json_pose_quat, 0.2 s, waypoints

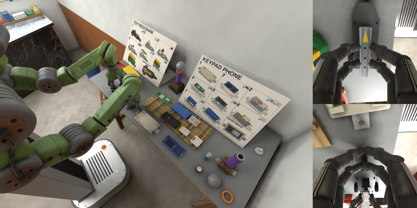R 439 -31 25, 0 31 -95, -100 1 0, 0, tips 18 -7 146, 18 6 146, -18 11 146, -18 -13 147. L 440 100 66, 0 -2 -100, -100 0 0, 13, tips 18 15 146, 18 -14 146, -18 -14 146, -18 15 146. Base. Camera 255 -529 721, 35 47 -81, 79 -61 -1
{"right": {"position": [0.439, -0.031, 0.025], "rotation": [0.113, -0.696, 0.700, 0.111], "gripper": 0.000, "thumb": [0.018, -0.007, 0.146], "index": [0.018, 0.006, 0.146], "middle": [-0.018, 0.011, 0.146], "ring": [-0.018, -0.013, 0.147]}, "left": {"position": [0.440, 0.100, 0.066], "rotation": [0.006, 0.706, -0.708, 0.007], "gripper": 0.013, "thumb": [0.018, 0.015, 0.146], "index": [0.018, -0.014, 0.146], "middle": [-0.018, -0.014, 0.146], "ring": [-0.018, 0.015, 0.146]}, "base": [0.000, 0.000, 0.000]}

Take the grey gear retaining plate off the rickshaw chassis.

{"right": {"position": [0.439, -0.032, 0.024], "rotation": [0.112, -0.696, 0.701, 0.110], "thumb": [0.018, -0.005, 0.145], "index": [0.018, 0.003, 0.144], "middle": [-0.018, 0.005, 0.144], "ring": [-0.018, -0.007, 0.145]}, "left": {"position": [0.439, 0.100, 0.072], "rotation": [0.005, 0.707, -0.708, 0.005], "gripper": 0.001, "thumb": [0.018, -0.016, 0.127], "index": [0.018, 0.030, 0.116], "middle": [-0.018, 0.028, 0.117], "ring": [-0.018, -0.027, 0.117]}}
